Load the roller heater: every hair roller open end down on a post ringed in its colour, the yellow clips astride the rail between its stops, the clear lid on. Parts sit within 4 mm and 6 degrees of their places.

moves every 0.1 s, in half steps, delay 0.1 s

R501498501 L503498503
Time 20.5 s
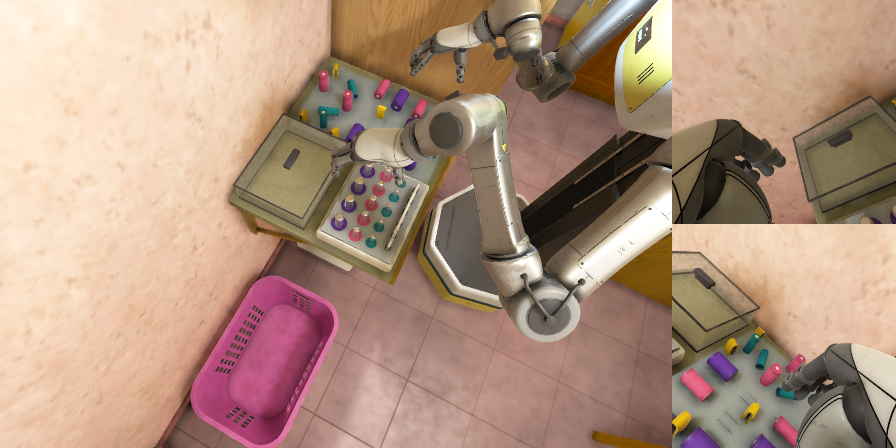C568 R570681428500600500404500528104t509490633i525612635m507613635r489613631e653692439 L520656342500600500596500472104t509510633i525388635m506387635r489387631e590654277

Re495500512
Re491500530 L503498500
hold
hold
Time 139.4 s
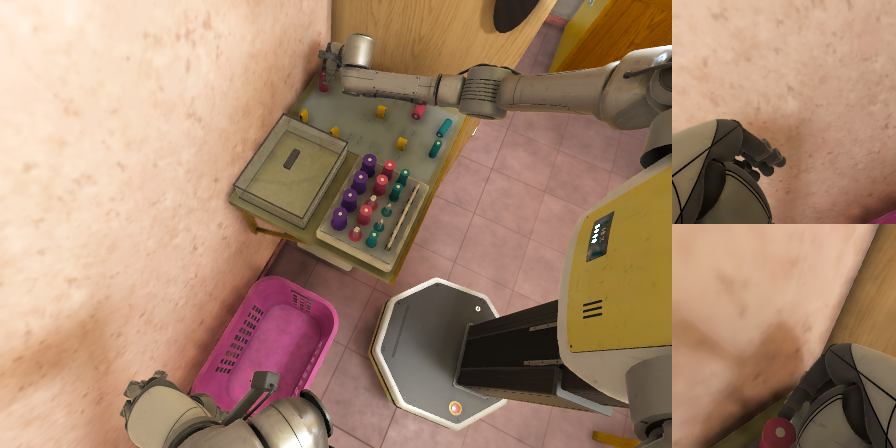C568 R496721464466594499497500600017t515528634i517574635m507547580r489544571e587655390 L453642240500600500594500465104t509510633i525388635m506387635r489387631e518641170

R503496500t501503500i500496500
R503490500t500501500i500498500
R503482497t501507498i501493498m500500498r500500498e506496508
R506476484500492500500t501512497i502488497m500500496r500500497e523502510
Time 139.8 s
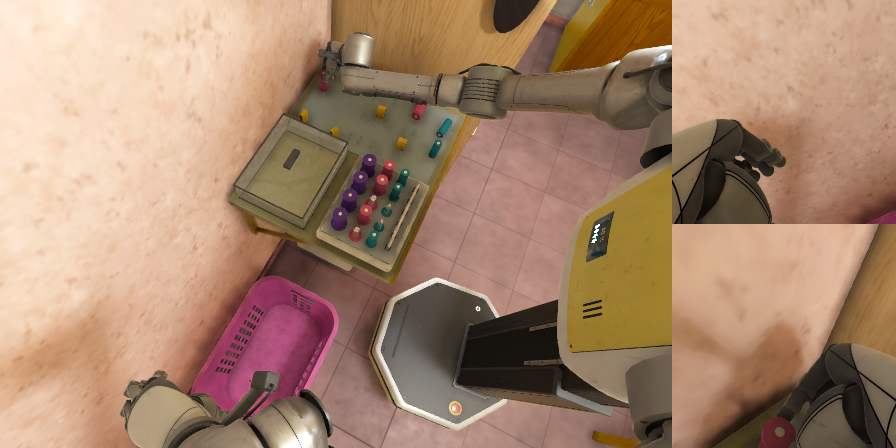C568 R496719464466594499497500600015t515528634i517573636m507547580r489544571e587655390 L453642240500600500594500465104t509510633i525388635m506387635r489387631e518641170

R511476470500484500500t501513496i502487496r500500497e541510508
R518468448500478500500t501514497i501486496m500500497r500500497e561516507
R524464427500474500500t501513497m500500497r500500497e574520505
R529460415500472500500t501513497m500500497r500500497e578518504
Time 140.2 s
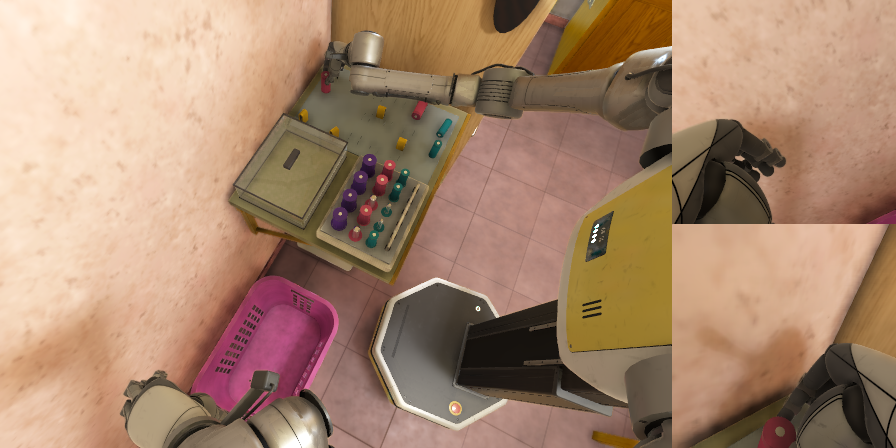C568 R499714456466594495484500599013t515530634i517571635m507547576r489544567e597658393 L453642241500600500594500465104t509510633i525388635m506387635r489387631e518641170

R529462410499472501500t501514497m500500497r500500497e572512504
R527464408499472501500t501514497m500500497r500501497
R529464407499472499500t501514497m500500497r500501497
R530466408499474499500t501514496m500500497r500501497
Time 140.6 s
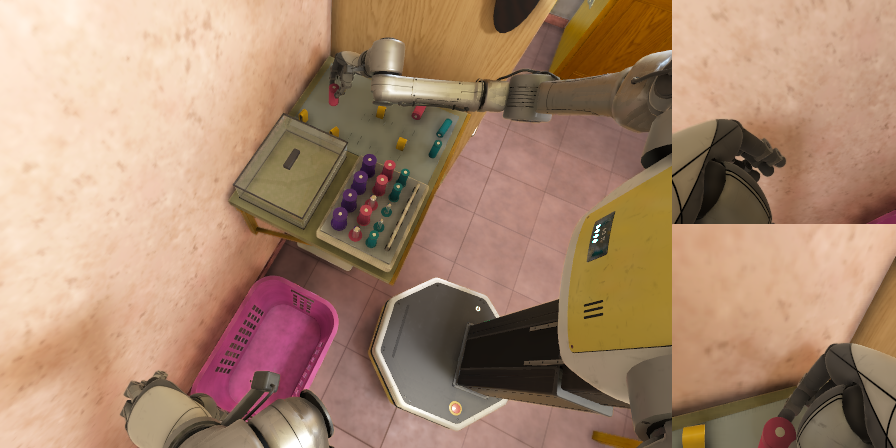C568 R505706436468594489465499593013t515530634i516571635m507547571r489544563e615661393 L454642240500600500594500465104t509510633i525388635m506387635r489387631e518641170

R530466408497474500500t501514496m500501497r500501498
R530468405497472500500t500514496
R530468405499472499500t500514496m500501499r500501499e541492508
R529468407499474499500t500514496e536490508
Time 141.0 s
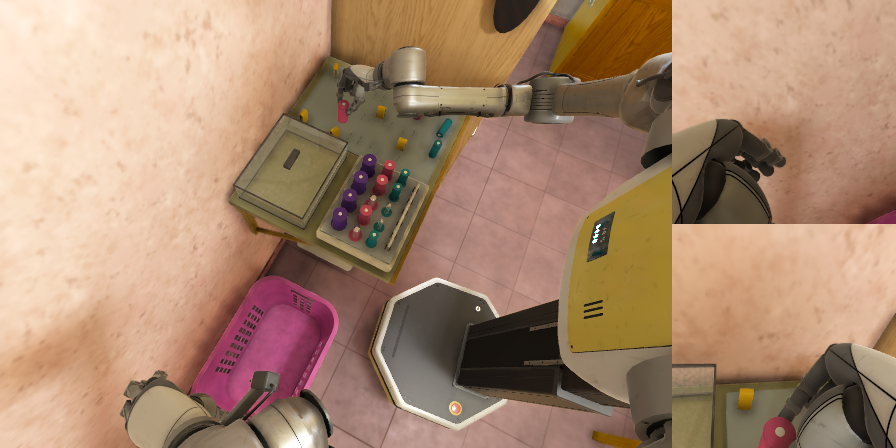C568 R511698415471594483447499585013t515530634i516571635m507548568r489546561e627662392 L454642240500600500594500465104t509510633i525388635m506387635r489387631e518641171

R528470404497474500500t500514497e531492504
R528472404497472500500t500514497
R530474405499472499500t500514496
R530474405499472499500t500514496
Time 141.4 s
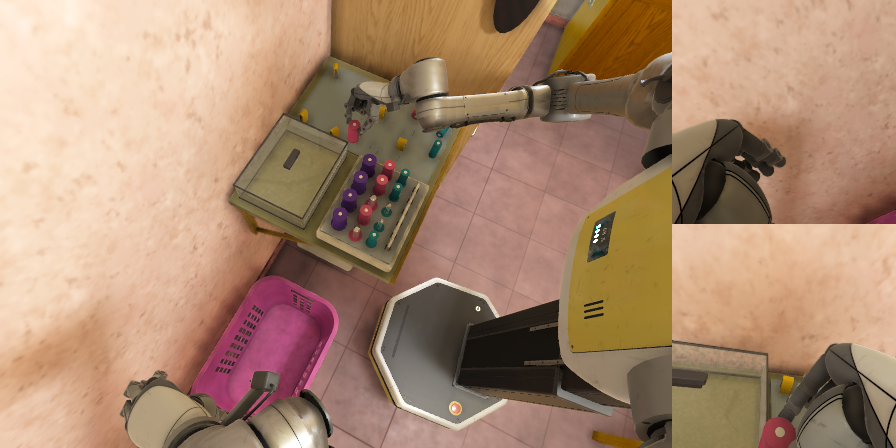C568 R517692394475594477431499573014t515530634i516571635m507548568r489546560e635661393 L454642240500600500594500465104t509510633i525388635m506387635r489387631e518641171

R530478402499472499500t500514496
R528482404499472501500t500514496
R530486402499472501500t500514496e510500498
R528496404499472499500t500514496
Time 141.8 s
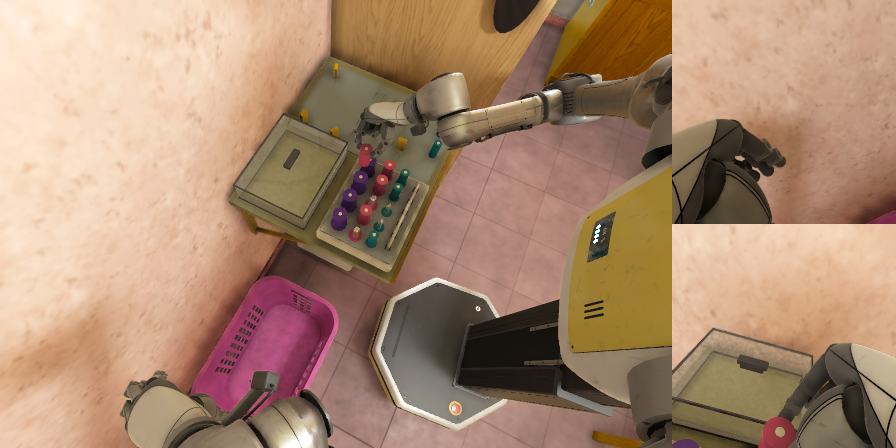C568 R524688373480594473418499557013t515530634i516571635m507548568r489546560e639661392 L453642240500600500594500465104t509510633i525388635m506387635r489387631e518641171

R526506413499472499500t500514496
R518518436497474500500t500514496
R512528460497478500500t500514497
R506528481499486499500t500514497
